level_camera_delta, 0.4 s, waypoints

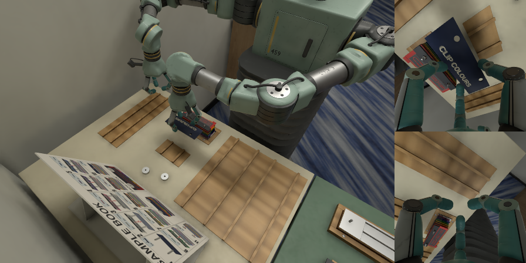R -157 606 723, 0 100 0, 61 0 79, 30, tips 0 -23 133, 20 11 133, -20 12 132. L -47 614 554, -1 100 0, -62 0 -79, 59, tips 0 45 147, 29 -17 146, -29 -17 146. Base. Camera 708, 1 77 64, 100 -1 0

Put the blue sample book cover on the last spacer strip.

R500500500500500500499t500500500i500500500m500499500 L551509563500500499485t500492499i498506499m501504499 B500500500
